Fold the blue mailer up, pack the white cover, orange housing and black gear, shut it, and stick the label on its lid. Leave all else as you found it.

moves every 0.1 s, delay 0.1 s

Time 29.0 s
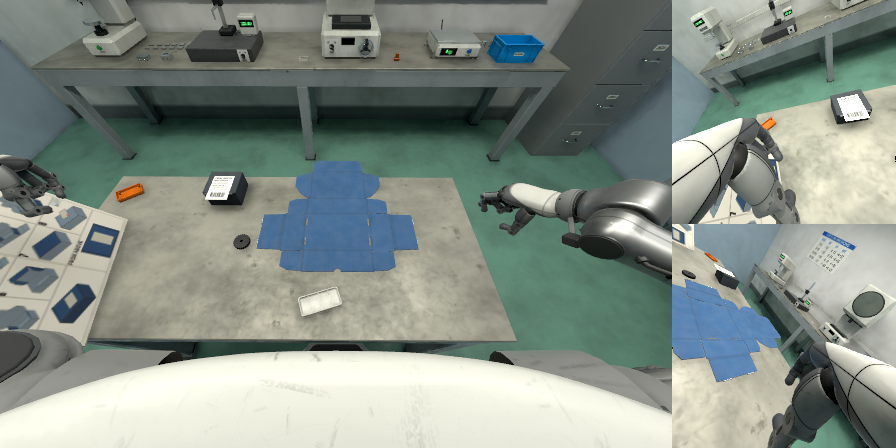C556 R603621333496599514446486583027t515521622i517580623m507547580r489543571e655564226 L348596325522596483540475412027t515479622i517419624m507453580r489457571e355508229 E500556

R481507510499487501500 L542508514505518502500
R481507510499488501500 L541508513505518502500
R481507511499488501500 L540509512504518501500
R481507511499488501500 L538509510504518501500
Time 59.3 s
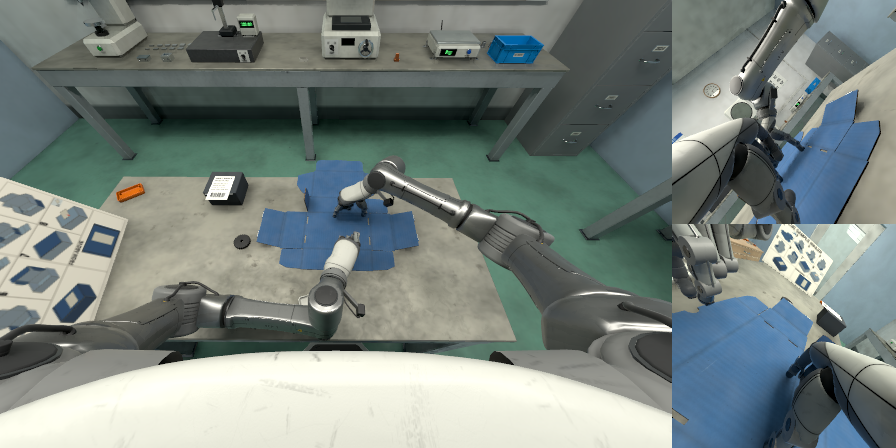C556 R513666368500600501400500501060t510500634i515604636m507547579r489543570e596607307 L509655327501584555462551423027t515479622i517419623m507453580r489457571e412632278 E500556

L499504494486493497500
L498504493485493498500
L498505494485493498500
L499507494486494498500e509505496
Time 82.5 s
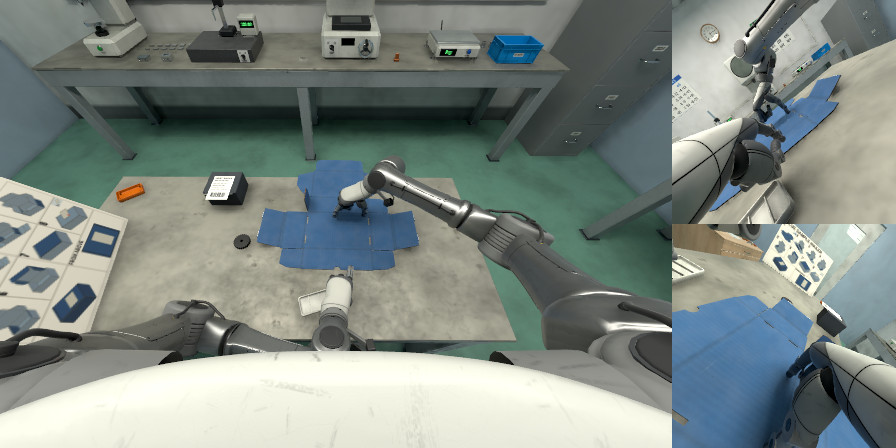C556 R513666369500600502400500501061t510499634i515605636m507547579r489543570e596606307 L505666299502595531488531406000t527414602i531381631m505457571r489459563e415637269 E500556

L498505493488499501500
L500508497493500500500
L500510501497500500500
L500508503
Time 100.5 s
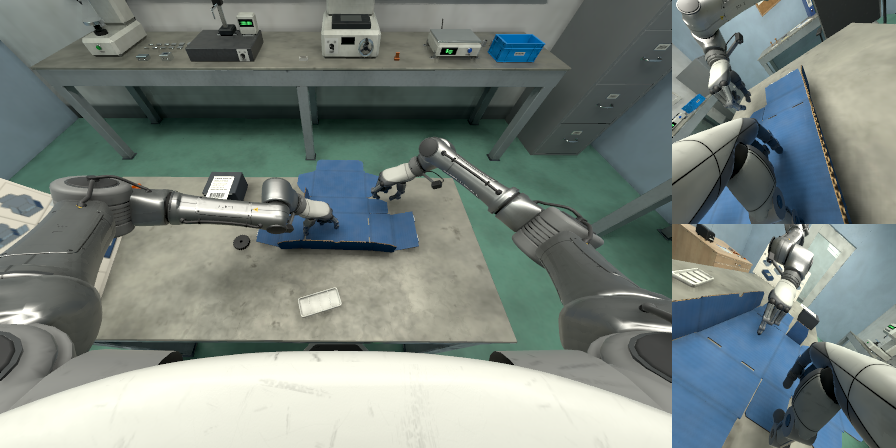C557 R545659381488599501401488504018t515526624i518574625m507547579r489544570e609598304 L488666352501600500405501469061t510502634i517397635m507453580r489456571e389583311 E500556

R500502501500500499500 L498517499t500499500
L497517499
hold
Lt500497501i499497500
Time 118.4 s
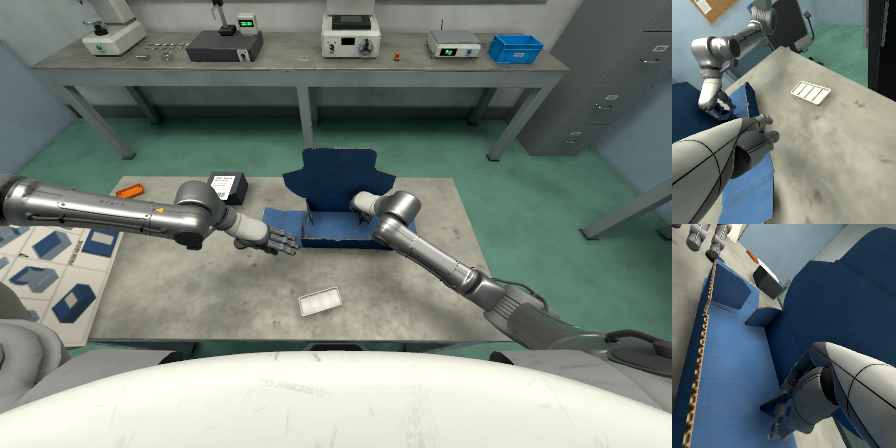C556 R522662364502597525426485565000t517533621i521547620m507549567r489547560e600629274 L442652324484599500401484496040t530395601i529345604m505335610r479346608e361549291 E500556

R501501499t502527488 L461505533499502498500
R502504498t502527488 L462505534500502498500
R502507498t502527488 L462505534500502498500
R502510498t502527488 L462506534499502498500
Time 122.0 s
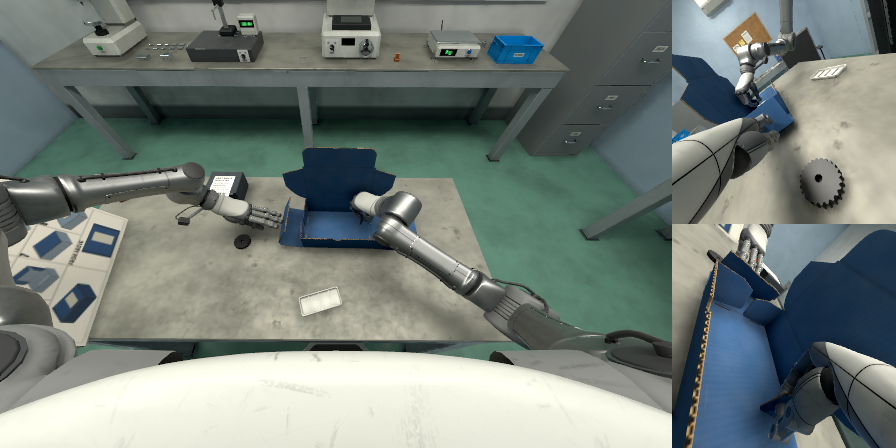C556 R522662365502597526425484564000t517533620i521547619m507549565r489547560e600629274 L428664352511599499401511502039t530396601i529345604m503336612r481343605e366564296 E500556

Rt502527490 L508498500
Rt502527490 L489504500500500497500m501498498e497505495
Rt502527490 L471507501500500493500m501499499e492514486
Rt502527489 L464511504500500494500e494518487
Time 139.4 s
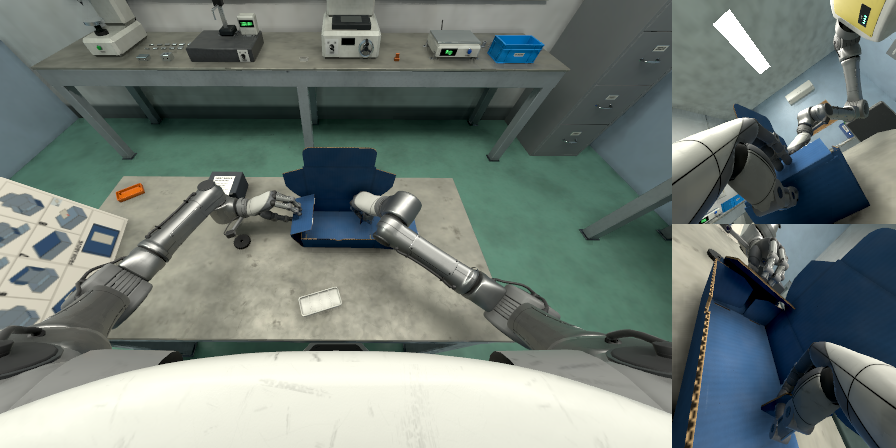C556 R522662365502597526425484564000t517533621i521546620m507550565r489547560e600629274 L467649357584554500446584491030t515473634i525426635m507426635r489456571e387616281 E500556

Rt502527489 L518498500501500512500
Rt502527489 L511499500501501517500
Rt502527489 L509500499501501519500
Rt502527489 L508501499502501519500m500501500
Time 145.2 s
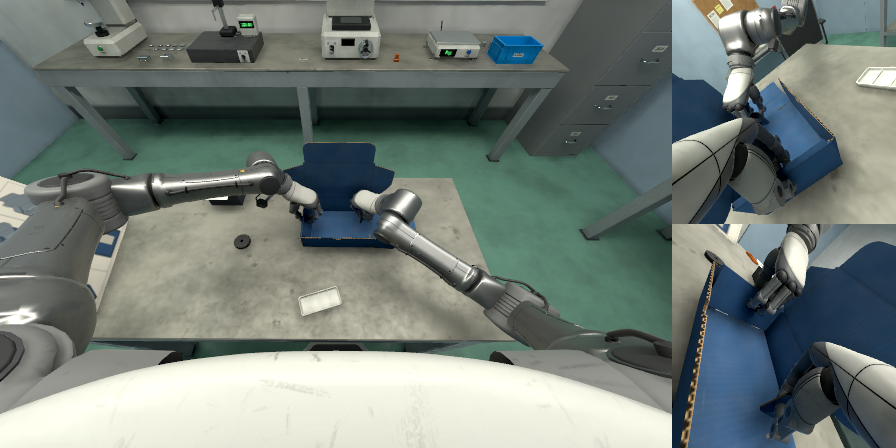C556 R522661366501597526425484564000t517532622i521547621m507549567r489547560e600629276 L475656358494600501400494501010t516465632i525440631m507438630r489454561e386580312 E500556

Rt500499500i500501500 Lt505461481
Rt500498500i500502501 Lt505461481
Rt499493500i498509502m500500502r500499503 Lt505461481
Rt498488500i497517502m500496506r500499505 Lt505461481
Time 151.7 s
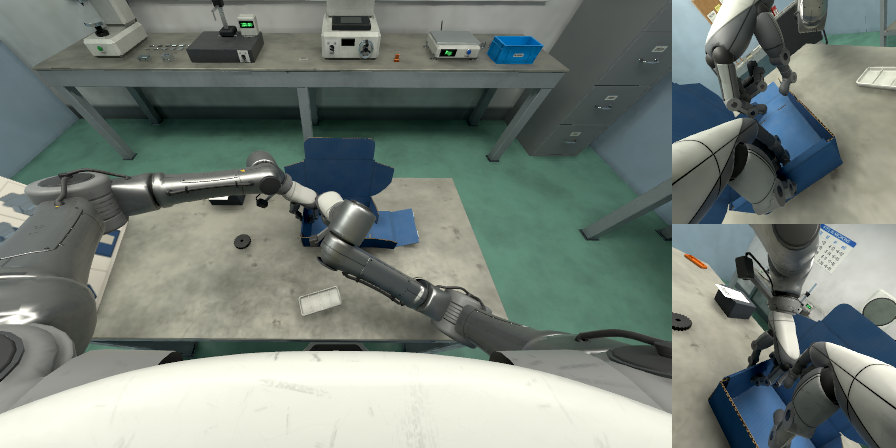C556 R491640345496598520464480591018t516526622i517573623m506547580r489544571e571637277 L476656358494600501400494501009t516465632i525440631m507438630r489454561e387580312 E500556

R489502500501502502500i499506502e495499504 Lt505462481
R498502503i499506502 Lt505462481
Ri499507502 Lt505462481
R499502502t500501500i499503502 Lt505462481
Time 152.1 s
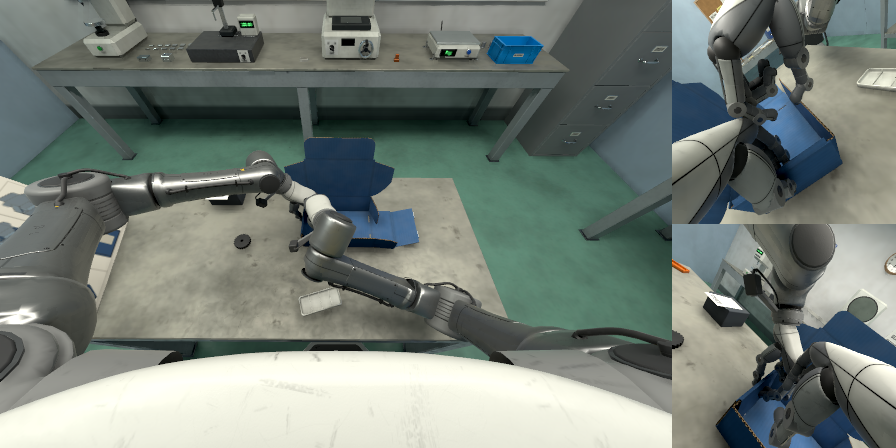C556 R485640344494597525472474592014t516528622i518569622m507547580r489544571e568637279 L475656358495600500400495500009t516464632i525440632m507438630r489454561e387580312 E500556

R484506503501501502500t501505500i500498501 Lt505462481
R469511505502503504500i500497501 Lt505462481
R474516505501503503500t501505500i500496501 Lt505462481
R488521504t501505500i501496501 Lt504463482
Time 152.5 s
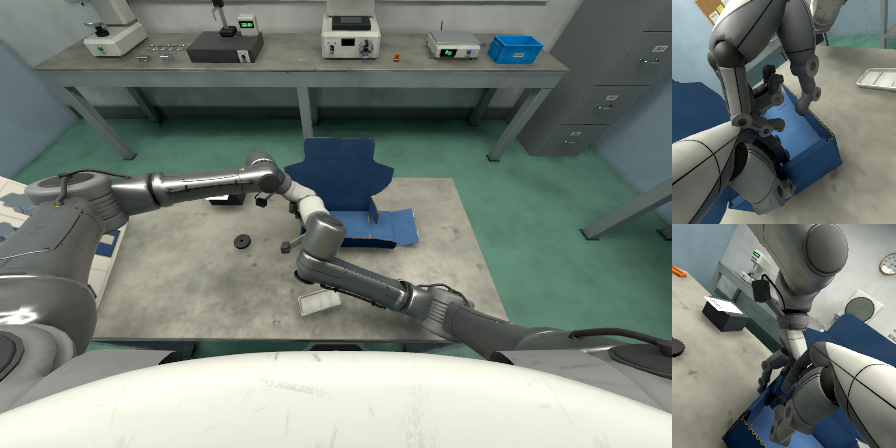C556 R478641345491596528475471592009t516531622i518565623m507547580r489544571e562637278 L475657359495600499400495501009t516463632i525439632m507438630r489454561e386580312 E500556

R499515503499500500500t501505500i501495500 Lt504463482
R502511502t501505500i501494500 Lt504463482
R501510502t501505500i501494500 Lt504463482
R501512502t501505500i501495500e503499502 Lt504463482
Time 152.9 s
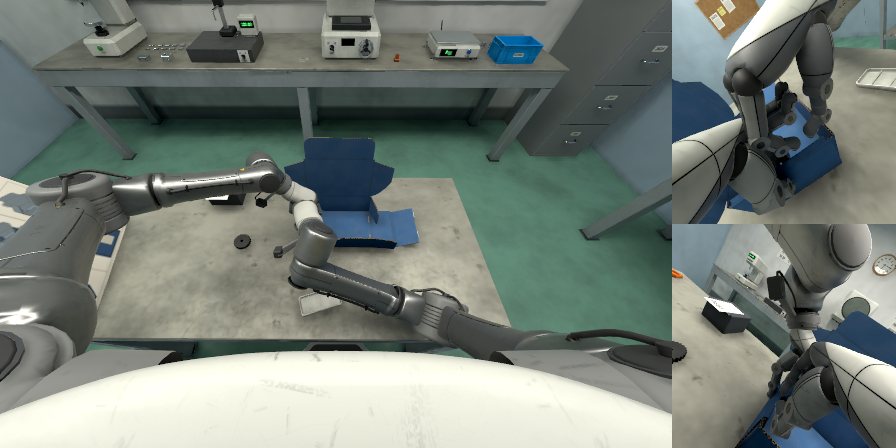C556 R475646345490595529477469592001t517537622i519561624m507547580r489543571e561638275 L475657358495600499400495501009t516463632i525439632m507438631r489454561e387580312 E500556

R502513502t501505500i500496499 Lt504463482
R503512501t501505500 Lt504463482
R504513501i500499500 Lt504463482
R504515502 Lt504463482
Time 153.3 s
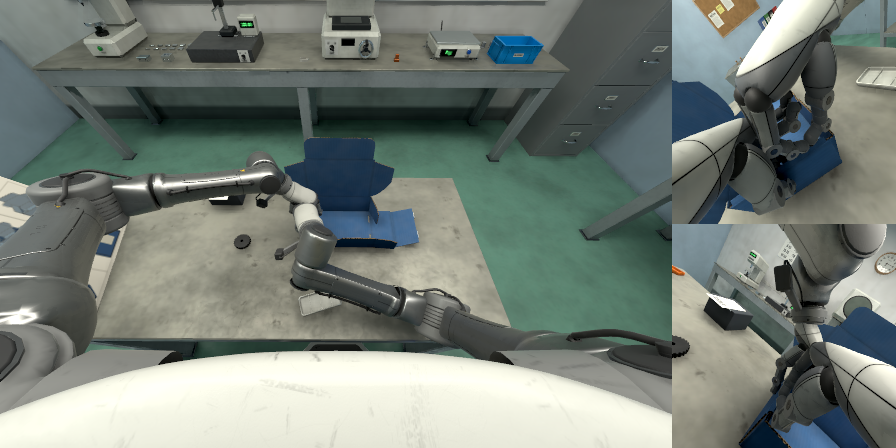C556 R475649345490595529476470592000t519543621i519556624m507547580r489543571e562638275 L475657358494600500400494501009t516464632i525439632m507438631r489454561e387580312 E500556

R504516503t500501502 Lt505462482
R504518503 Lt504463482
R504518503 Lt504463482
Rt499496502i499500500 Lt504463481
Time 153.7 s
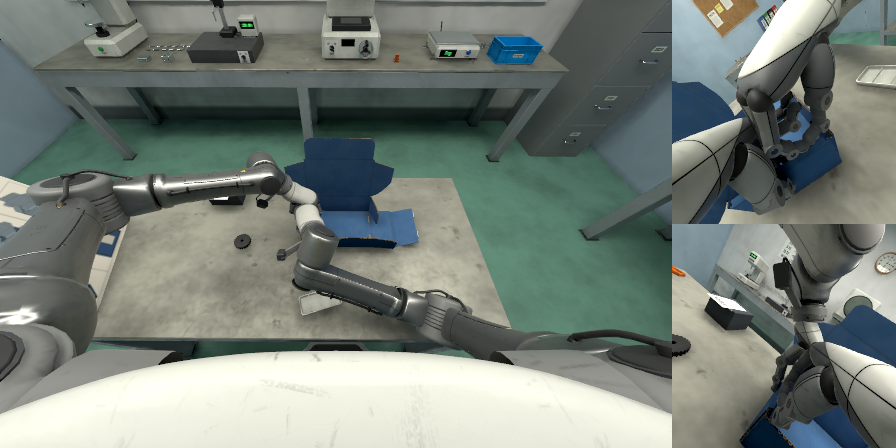C556 R475649345489595529476469592000t519545620i520558624m507547581r489544571e563639275 L475657359494600501400494501009t516464632i525440632m507438631r489454561e387581312 E500556

Rt500506498i501490495m500500498r500500499 Lt504463481
Rt501517493i504479488m500500496r500500497 Lt504463481
Rt503525488i507472481 Lt504463482
Rt502525488i506473482m500500497r500500497 Lt504463482
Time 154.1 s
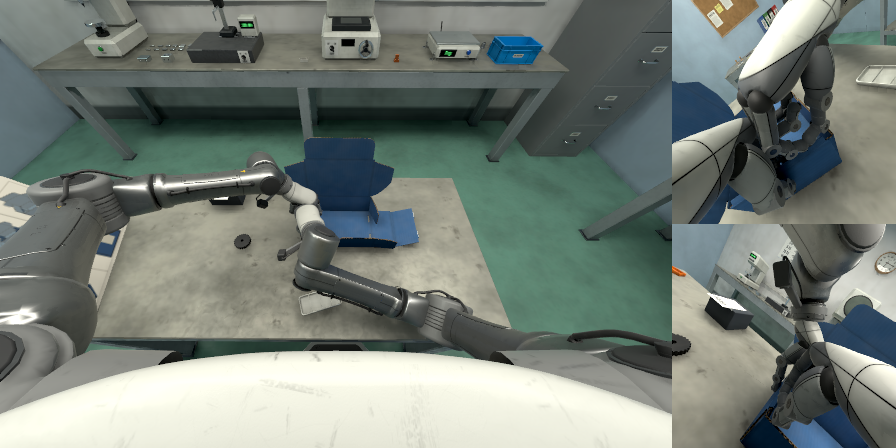C556 R475650346489595529476469592000t519546619i520557622m507547579r489544570e563639275 L475657359494600501400494501008t516463632i525440632m507438631r489454561e387580312 E500556

Rt503525488m500500497r500500497 Lt504465483i498510496m499511496
Rt503524488m500500497r500500497 L500514498499501499500t503472488i499507498m499507498r500499499
Rt503524487m500500497r500500497 L500511499499501497500t502479493i499503500m499503500
Rt503524487m500500497r500501497 Lt501487496i500499501m500499501
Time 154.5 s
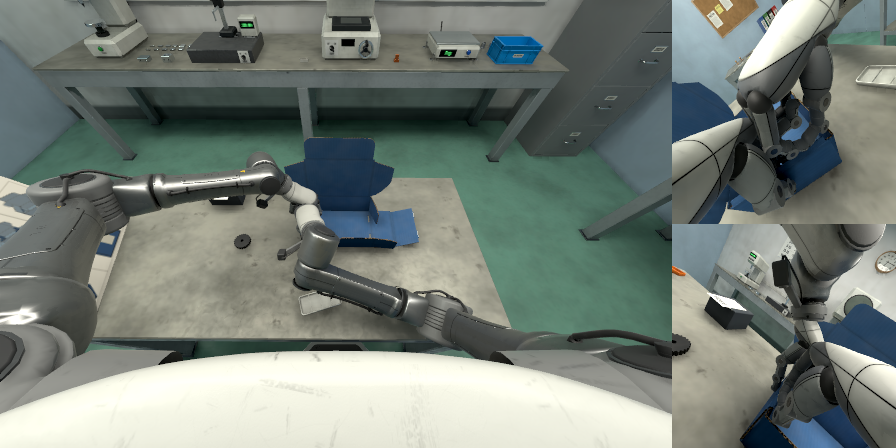C556 R475650346489595528476470592000t519547619i520557621m507548575r489544566e563639275 L475657359495600501400495501009t516464632i524440632m507439631r489454560e386581312 E500556

Rt503524488m500500497r500501497 Lt500490498i500498501m500498501
Rt503524488m500500497r500501497 Lt500493499i500498501m500498502
Rt503524488m500500497 Lt500495499i500499501m500499501
Rt503524488m500500497r500501498 Lt500496500i500499501m500499501
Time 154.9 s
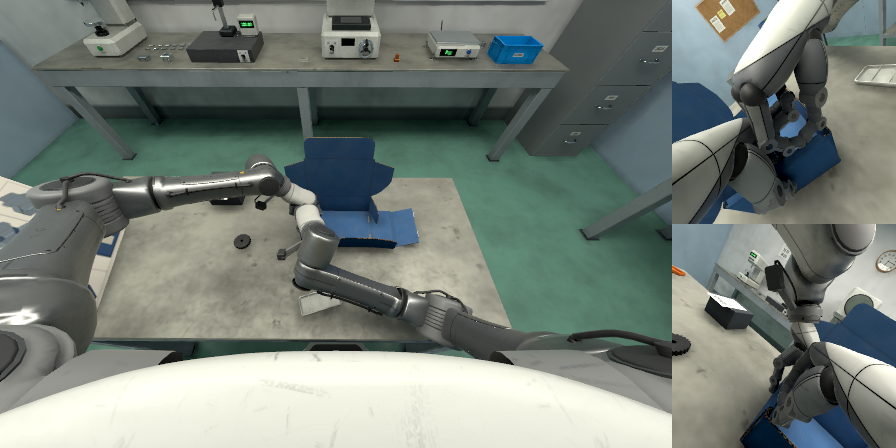C556 R475649345489595528476470592000t519546619i520556621m507548571r489545562e563639274 L475659358496600500400496502013t516465633i525436633m506436633r489453560e386581311 E500556

Rt503524488m500501498 Lt500497499
Rt503525488r500502499 Lm500499500r500501501
Rt503524488m500501499 Lt500495499i500502500m500501500
Rt503525488
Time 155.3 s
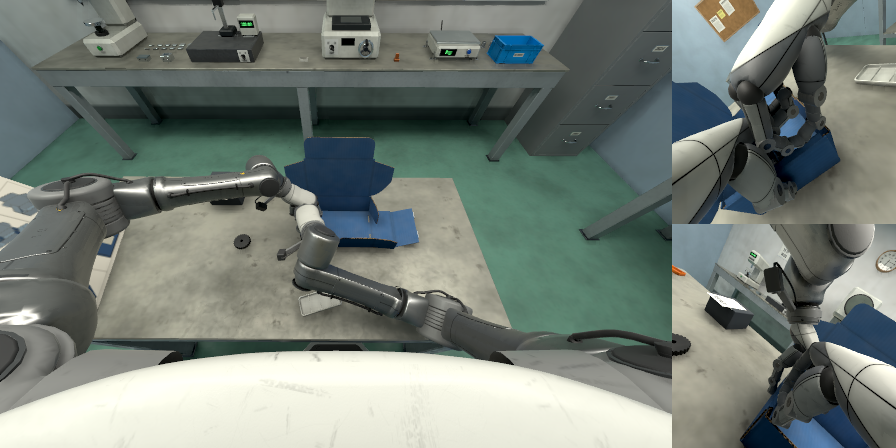C556 R475650345489595528476470592000t519546619i520556621m507548568r489546560e563639274 L475659358496600500400496502016t516466633i525434635m506434634r489453560e386582310 E500556

Rt499495503i499503503m500498509r500497508 Lt501496500m500501501r500500501
Rt499498503i499499503m500498513r500496511 Li500501500r500501502
hold
Ri500499502 Lt502484495i499506497m500505497r500501502
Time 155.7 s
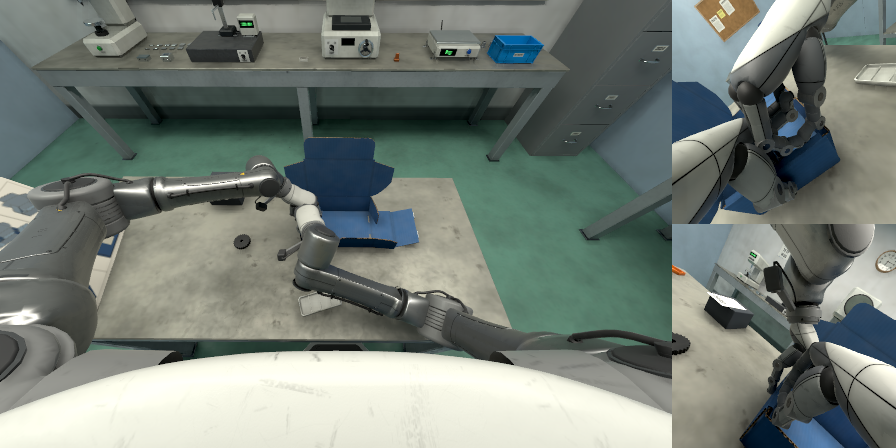C556 R475650345489595528476470592000t519546619i520557621m507547572r489545564e563639274 L475659358496600500400496502015t516466634i525435635m506435634r489454561e386582310 E500556

Rr500501502 Lt504470487i498514494m499512493
Lt506459479i497519492m499517491r500499500
Lt506459478i498513494m499512494r500499499
Rt500499503i500498502 Lt506458478i499510496m500508498
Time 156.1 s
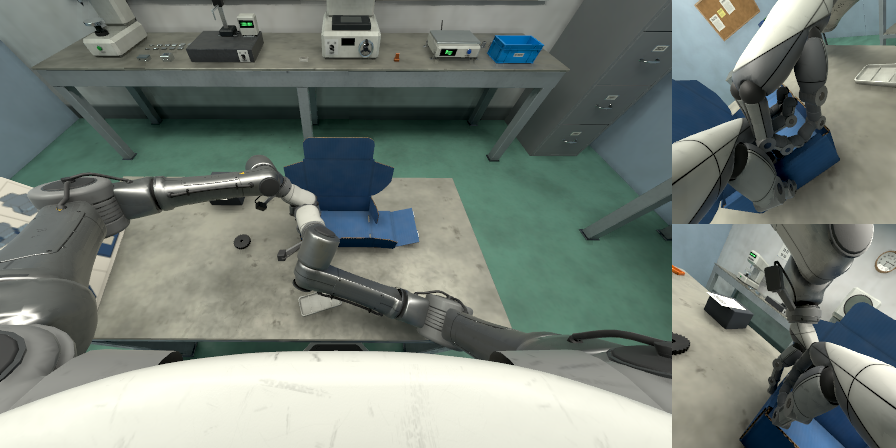C556 R476650345489595528477470592000t519546619i520557622m507546580r489543571e563639274 L475659358496600500400496501004t516463633i523443632m506443630r489454562e386582310 E500556

Lt506459478r500500499
Lt506459478i499511495r500500499
Lt505459478
Lt505460478
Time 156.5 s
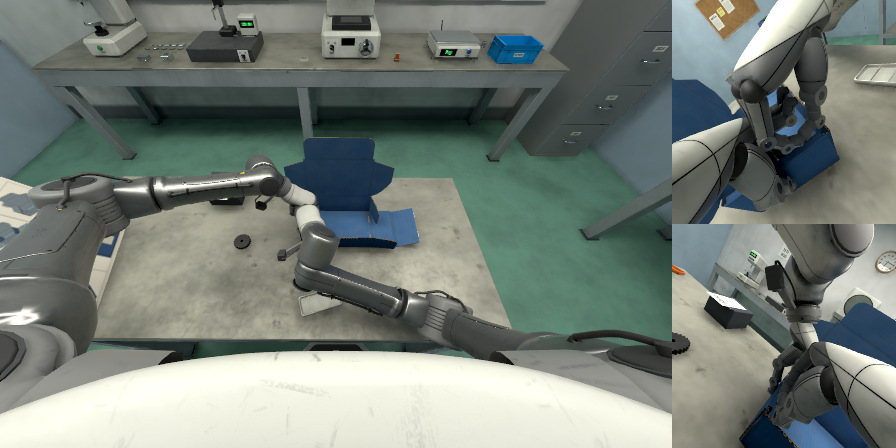C556 R476650345489595528476470592000t519546620i520557622m507546580r489543571e563639274 L475659358496600500400496501003t517462633i524443632m506442632r489453561e386582311 E500556

Lt505460477i498512494
Rt499500501i500497499m500501500 Lt505459477
Rt501511496i503486493m500500497r500501498 L502502499t504467484i498508497m500504499r500500499
Rt502522490i505477485m500500496r500500497 L500502499t503474489i498505498m500501500
Rt503524488i506475483r500500497 Lt501482493i499501500m500497502
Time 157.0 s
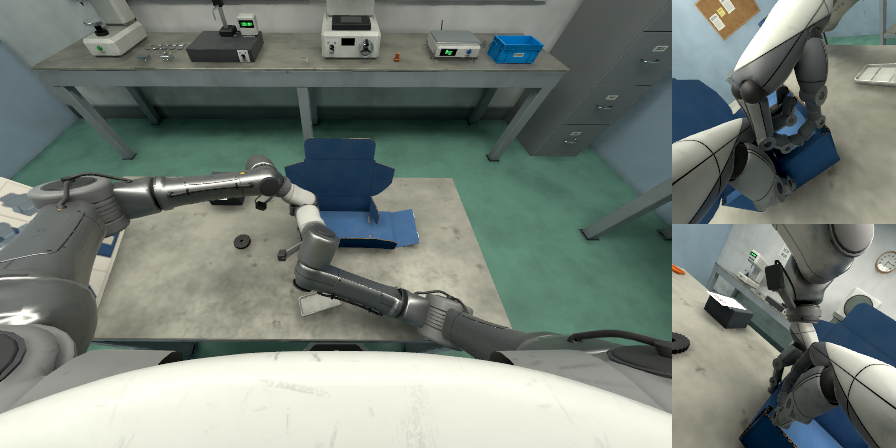C556 R476650345489595528476470592000t519546619i520557621m507547578r489544570e563639274 L475659358496600500400496501004t517462633i524442632m506442632r489453560e386582310 E500556

Rt503524488m500500497r500500497 L500502499t501486495i501500500m500496502
Rt503524488m500500497r500500497 Lt500489496i500499500m500496502
Rt502524488m500500497r500500497 Lt500492497i500499500
Rt502524488m500500497r500501497 Lt500494498i500499500m500500499
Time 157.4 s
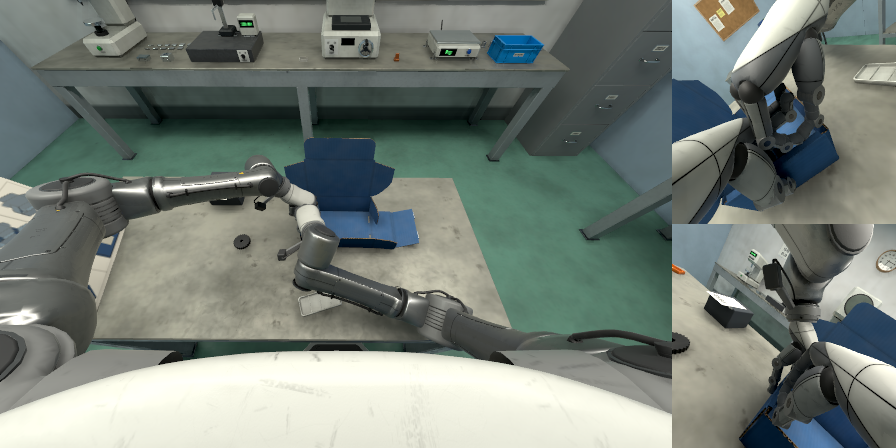C556 R476650345489595528476470593000t519546619i520556621m507547574r489543566e563639274 L474659358496600500400496502007t517462633i525439633m507437634r489453560e386581310 E500556

Rt502524488m500500497r500501497 Lt500495499i500499501m500501499
R502514501t502524488m500500497r500501497 Lt500496499i500499501
Rt502524488m500500497r500501497 Lt500495499m500499501r500501501
Rt502524488m500501498 Lt500495499m500498501r500501502
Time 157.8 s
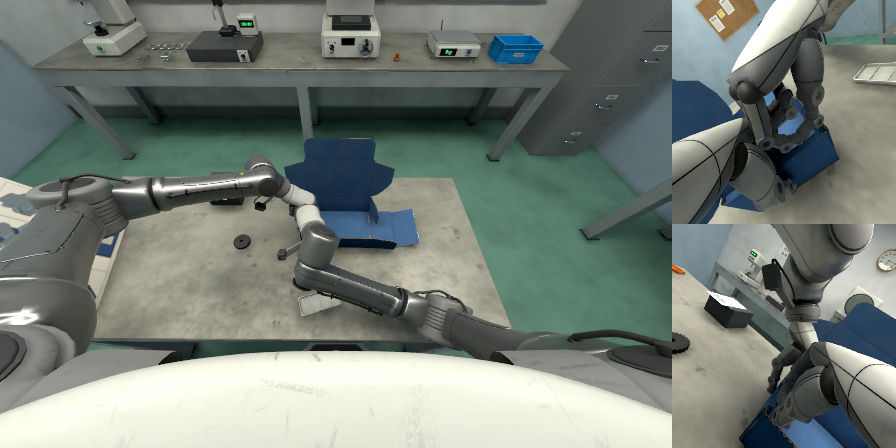C556 R476650345489596528476471593000t519546619i520556621m507547570r489545562e563639274 L474659358496600500400496502010t516463633i525437635m507437634r489453559e386582310 E500556

Rt502524488m500501498r500501499 Lt501484494i499507497m500505498r500501503
R501513501t502524488m500501499r500502499 L499502499t503470487i498514494m499513494
Rt502524488m500501499 Lt505460478i497520491m499518490
R500513501t502524488 L499503500t505461478i498516492m499514492r500500501
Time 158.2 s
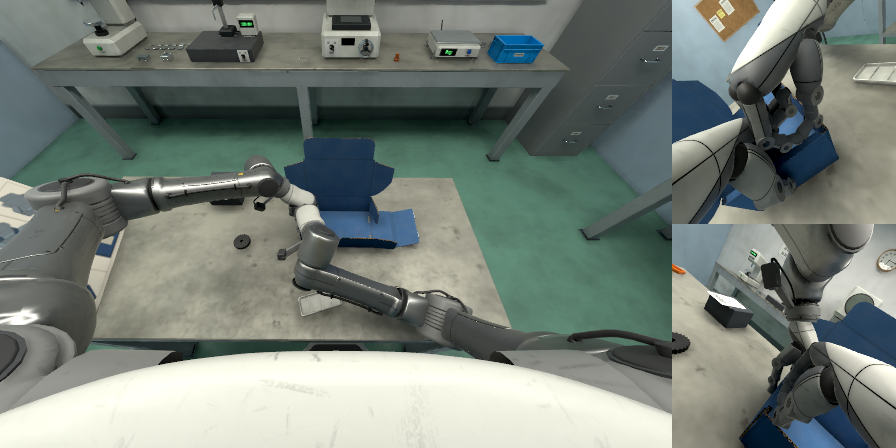C556 R475650345489596527476471593000t519546619i520556621m507548568r489547560e563639274 L474659358496600501400496502004t517461633i524440633m506440633r489454561e385582310 E500556

R500514501t502524488 L499505500499500501500t505460477i498517492m499514492r499500500
R500515501t502524488 L500507499499500503500t505460478m499514493
R500517501t502524488 L500510499499500505500t505460478
Rt502524488 L500512499499500506500t505460477r501500500
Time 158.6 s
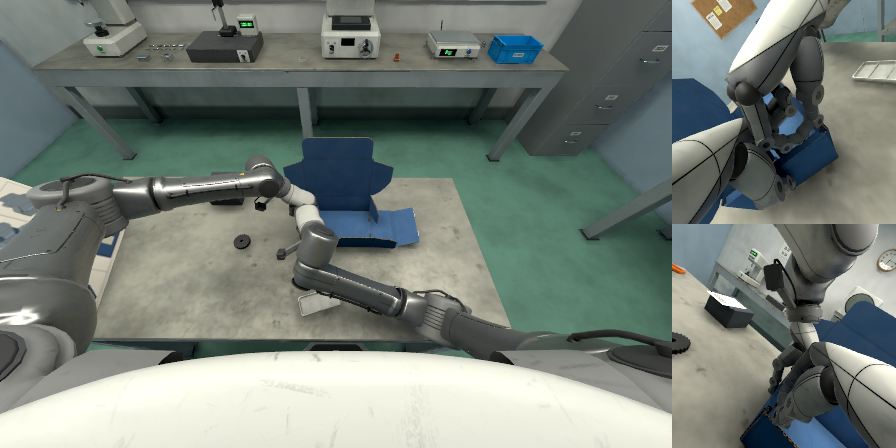C556 R475650345490596527476471593000t519546619i520556621m507548568r489547560e562639274 L474660358494600501400494502003t517460633i528442633m506441632r488454560e386582311 E500556

R501518501t502524488 L500513499499500508500t505461478i494514494m499514492
R500519501t502524488 L500514499499500509500t505461478
Rt502524488 L500514499499500508500t505461479
Rt502524488 Lt505461479
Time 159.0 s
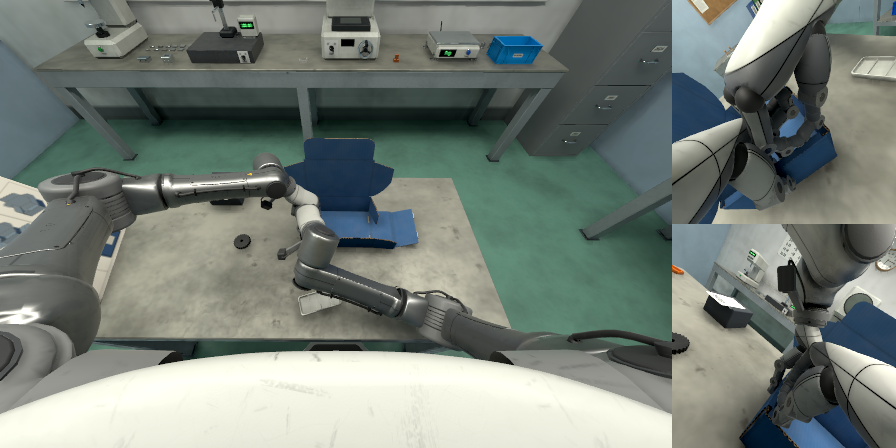C556 R475650346489595528477470593000t519547620i520556621m507548568r489547560e562639275 L474660359484599501401484502003t517461633i526442633m503441632r489454560e389581314 E500556

Rt502524487 Lt505460479
Rt502524487 Lt505460479
Rt502524487 Lt505460479m503514493
Rt502524487 Lt505460479
Rt502524487 Lt505460479
Rt502524487 L499513499500499501500t504467484i497511496m503511495
Rt502524487 L499512499499499498500t503473489i497508498m503508497
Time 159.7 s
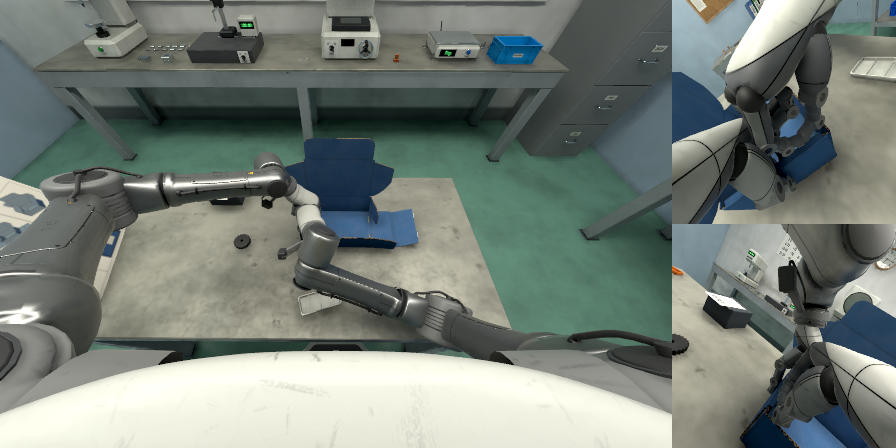C556 R475650346488595528478470593000t519547620i520556621m507548568r489547560e562639274 L474660359484599501401484502003t517461633i526442633m503441632r489454560e389581315 E500556

Rt502524487 L499512499500499496500t502477491i498506498m502506498
Rt502524487 L499512499500499496500t502480493i498504499m501504499
Rt502524487 L499511499500500498500t502482494i499503499m500503499
Rt502524487 Lt501483494i499502499m500502499
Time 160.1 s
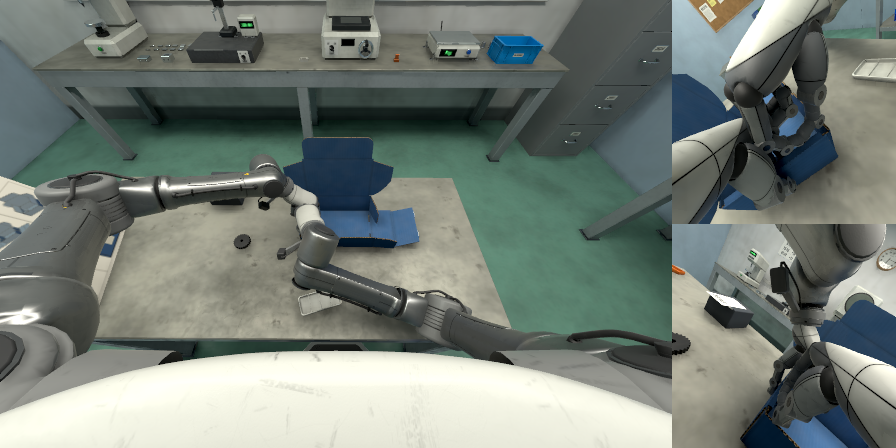C556 R475650346489596527477471593000t519547620i520556621m507548568r489547560e562639275 L474660359491600501400491502004t517462633i525442633m506442632r489453559e388582312 E500556

Rt502524487 Lt501484495i500502499m500501500
Rt502524487 Lt501485495
Rt502524487 Lt501485496i500501500
Rt502524487 Lt501486496m500501500
Rt502524487 Lt501486496
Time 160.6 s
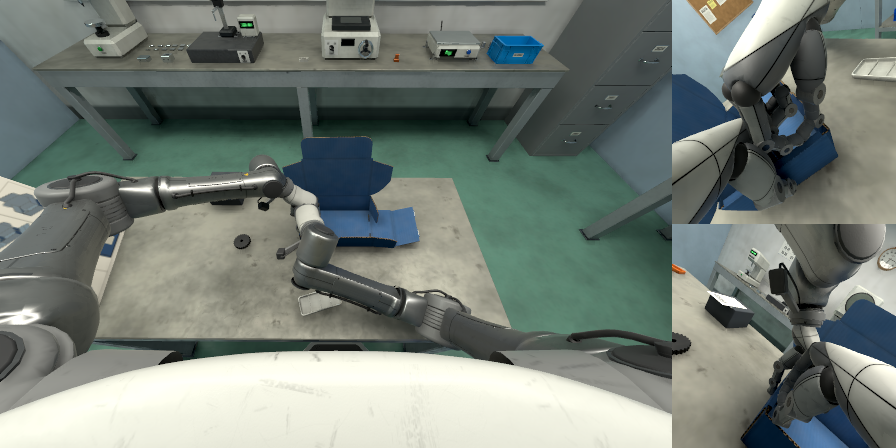C556 R475650345489596527477471593000t519547620i520556621m507548568r489547560e562639275 L474661358491600501400491502006t516463634i525441633m506441633r489453559e387582312 E500556

R501513501t502520490i505480487m500500501r500499501 Lt501486496
R500503501t499504497i501494496m500501504r500498505 Lt501486496i500501500
R508491497501501499500t497488502i498510502m500500507r500496508e505500500 Lt501486496
R520479489501503500500t497483503i498516503m500499507r500498507e511501496 Lt501486496
R531480482501504501500i497516503r500499506e518503487 L500509498499499500500t501486496
